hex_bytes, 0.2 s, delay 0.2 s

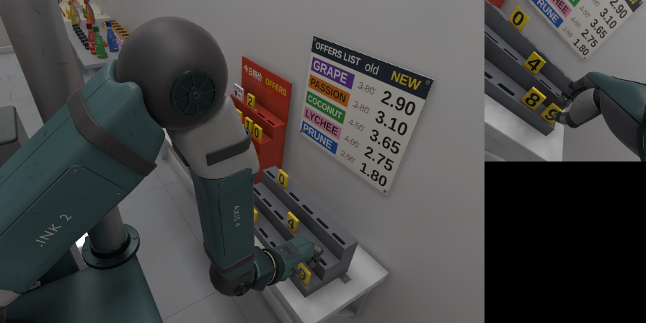R 149 600 424, 36 91 22, 78 -42 47, 21, tips 15 28 124, 24 65 125, 6 65 125. Base. Camera 688, 1 60 80, 100 -2 0

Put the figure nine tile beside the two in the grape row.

8007CB860800800800C62800800800800800800800800800800800800
